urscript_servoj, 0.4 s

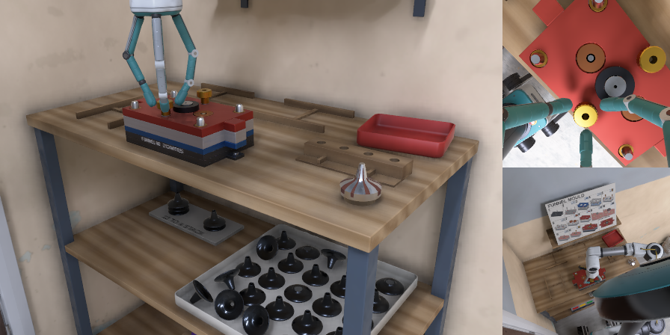R joints 109 27 -96 107 -81 87 -36, 446 7 92, 0 0 -100, 43 -90 0, 37, tips 0 -25 200, 22 13 200, -22 12 200. Torso joints 250. Base. Camera 12 -693 311, 62 68 -39, 74 -68 -2
servoj([1.8942, 0.4640, -1.6738, 1.8638, -1.4113, 1.5104, -0.6319])
rq_move(200)
set_thumb([0.000, -0.025, 0.200])
set_index([0.022, 0.013, 0.200])
set_middle([-0.022, 0.012, 0.200])
set_torso([0.250])
set_base([0.000, 0.000, 0.0000])

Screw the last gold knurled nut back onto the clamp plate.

servoj([1.8469, 0.4629, -1.6183, 1.8615, -1.4424, 1.5556, -1.6405])
set_index([0.021, 0.012, 0.199])
set_middle([-0.022, 0.012, 0.199])
